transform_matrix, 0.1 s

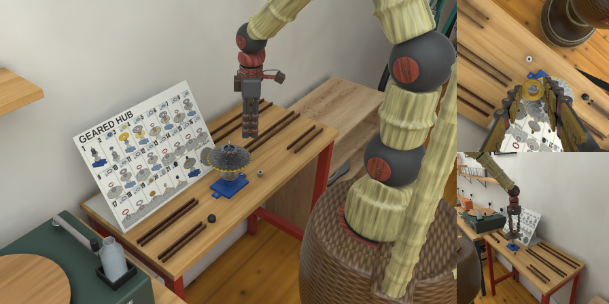R 439 -189 199, 0 -1 -100, -40 92 -1, 38. Base. Camera 55 821 919, 33 -73 -60, -91 -41 -1
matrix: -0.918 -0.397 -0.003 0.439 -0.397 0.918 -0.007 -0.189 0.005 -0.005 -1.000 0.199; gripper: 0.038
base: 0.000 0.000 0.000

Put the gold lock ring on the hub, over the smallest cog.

matrix: -0.844 -0.536 -0.005 0.449 -0.536 0.844 -0.002 -0.174 0.005 0.001 -1.000 0.214; gripper: 0.027
